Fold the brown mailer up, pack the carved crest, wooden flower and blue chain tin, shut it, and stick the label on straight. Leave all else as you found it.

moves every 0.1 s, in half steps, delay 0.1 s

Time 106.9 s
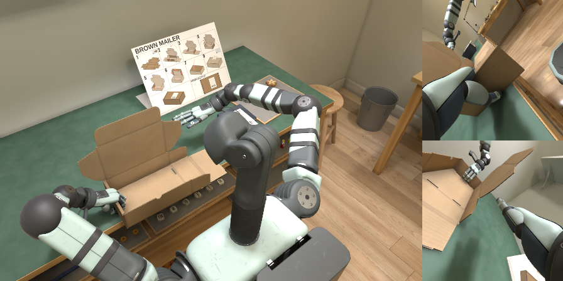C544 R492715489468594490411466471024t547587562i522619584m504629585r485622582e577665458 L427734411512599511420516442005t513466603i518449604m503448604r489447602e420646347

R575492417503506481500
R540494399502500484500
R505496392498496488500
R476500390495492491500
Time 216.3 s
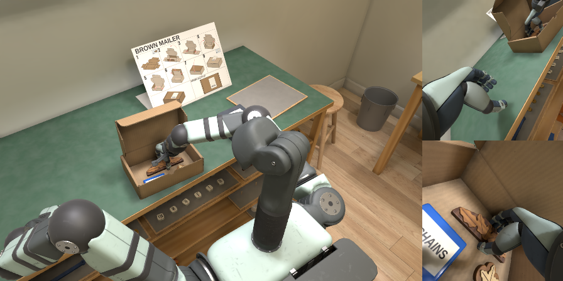C544 R461734465500600500448500585048t512509604i517569606m503569605r489567602e536660438 L402710383515596525524521405040t512487604i517434605m503435605r490435603e446629331

R502500500t500497500m500509500
Ri500501500m500507500
Ri500496500
R506484497500498500500t501501500i500495500
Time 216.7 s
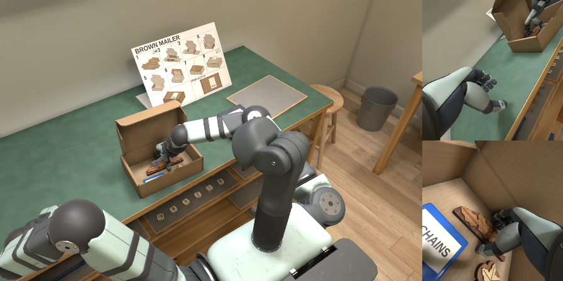C544 R461734465500600500448500585062t512504604i517578605m503578605r489574602e536660438 L402710383515596525524521405040t512487604i517434605m503435605r490435603e446629331

R509456493502494502500m500502500
R520434483505484507500m500498500e546464510
R536428467508472513500m500495500e578458521
R545424459513462518500t500502500i500498500m500497500r500498500e601460526
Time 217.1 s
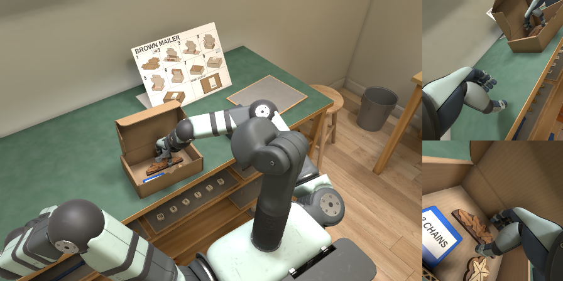C544 R463725462496600503441496580060t513504604i517574605m503579605r489574602e541655438 L401710383515596525524521405040t512487604i517434605m503435605r490435603e446629331

R546424457513458522500m500495500
R544420465514462528500t500502500m500499500
R538412480513466535500t500507500i500496500m500498500
R531408492510470541500t500501500i500499500m500497500
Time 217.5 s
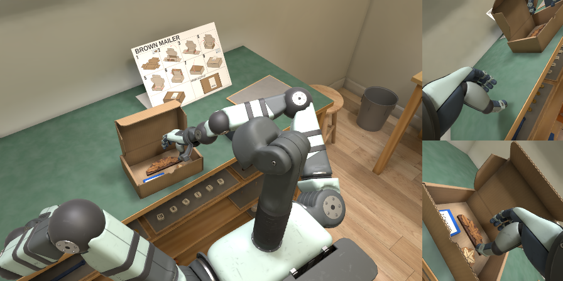C544 R472708455477597510423475559055t513506604i517572605m503575605r489572602e564648443 L402710383515596525524521405040t512487604i517434605m503435605r490435603e446629331

R528406500508474545500
R516408500508482539500
R495410495506490527500e530508500
R466414487502500512500
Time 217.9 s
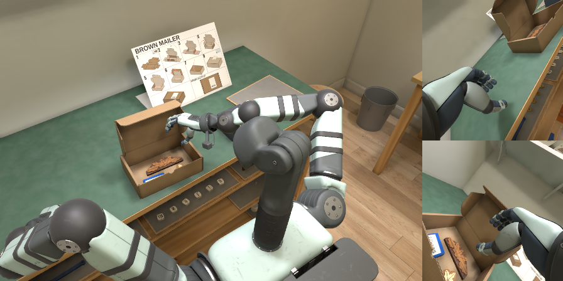C544 R475688454448585510426450544052t513507604i517571605m503572605r489572602e587652446 L402710383515596525524521405040t512487604i517434605m503435605r490435603e446629331

R439420480497510496500
R422422477494516489500
R418424475494518487500
R418440492498520484500
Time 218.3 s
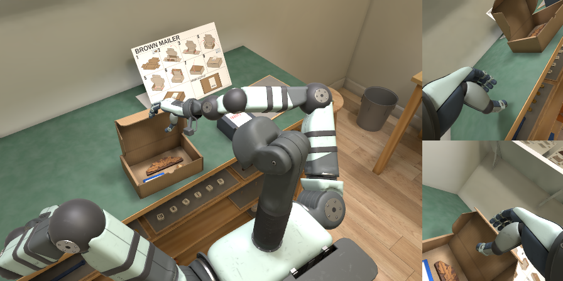C544 R462671451451587511428453551052t513507604i517571605m503572605r489572602e575642440 L402710383515596525524521405040t512487604i517434605m503435605r490435603e446629331

R418468520503520481500
R419490538505518479500
R425502543505516481500
R446512534506512487500
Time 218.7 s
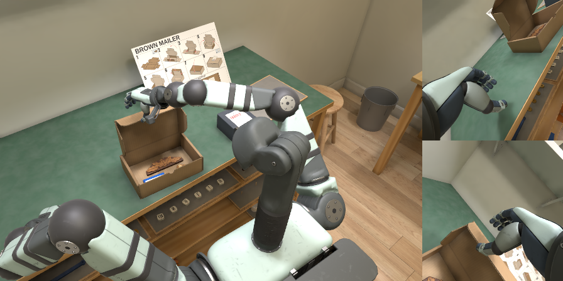C544 R444666455466592518429463560052t513507604i517571605m503572605r489572602e549635426 L402710383515596525524521405040t512487604i517434605m503435605r490435603e446629331

R469524525
R508532515502498502500e505520532 L508500515499502496500t500504500i500496500m500496500r500496499
R549532505501490510500e568508569 L513506547497504490500t500506500i500494500m500494500r500493499
R576530497500486516500e609504581 L514512573496506484500
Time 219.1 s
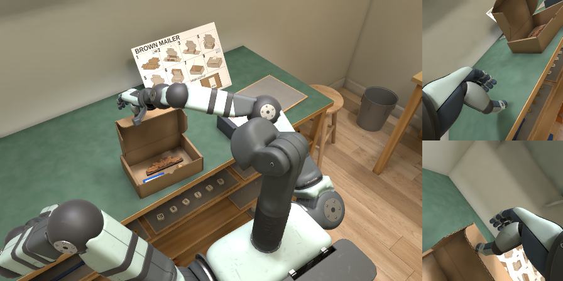C544 R440671459470593521429463560052t513507604i517571605m503572605r489572602e539640423 L402710385518595524524520405043t512488604i518433605m503433605r490433602e445629332

R594534491499482520500e629514581 L515514589495510480500
R603538485499478520500e638532573 L516518595495510479500
R607542483499476520500 L514520601495510479500
R609540482499476520500 L517518605495510479500
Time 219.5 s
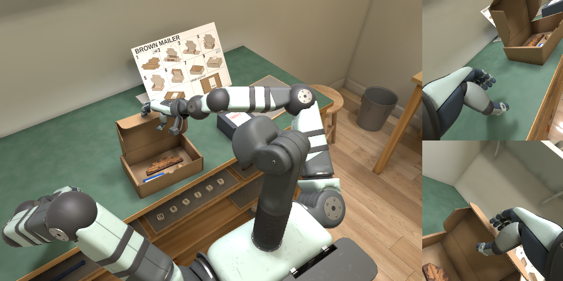C544 R459679457454588516427453550052t513507604i517571605m503572605r489572602e565643439 L405714404533593518519512403051t512493604i518429605m503429605r490428602e439635340

R578524483498482514500 L517518603495510479500
R542502482497490508500 L517520605497510476500
R489470479496502499500m500498500 L515522603497510476500
R446442477495512491500 L514520599495510479500
